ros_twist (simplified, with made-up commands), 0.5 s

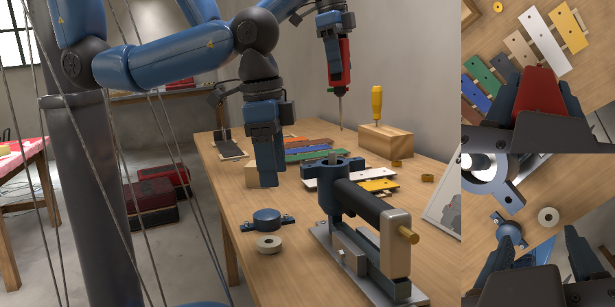R 409 -263 136, 5 0 -100, -9 -100 0, 64. L 543 83 278, 11 -5 -99, -41 -91 0, 46. Base. Camera 483 -848 328, -23 94 -25, 97 21 -11

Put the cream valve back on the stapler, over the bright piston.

right_twist: {linear: {x: -0.021, y: -0.024, z: -0.082}, angular: {x: -0.02, y: 0.07, z: 0.67}}
right_gripper: {position: 0.064}
left_twist: {linear: {x: 0.000, y: 0.000, z: 0.000}, angular: {x: 0.00, y: 0.00, z: 0.00}}
left_gripper: {position: 0.036}
cmd_vel: {linear: {x: 0.000, y: 0.000}, angular: {z: 0.000}}
